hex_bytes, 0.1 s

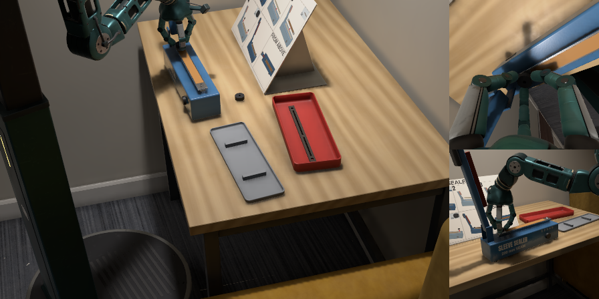R -178 945 1746, 3 100 8, -71 8 -69, 28, tips 0 -21 151, 19 11 151, -20 12 151. Base. Camera 1056, -3 61 79, 100 5 0

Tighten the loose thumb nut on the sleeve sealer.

8008008008038077E9CF2800800800800800800800800800800800800
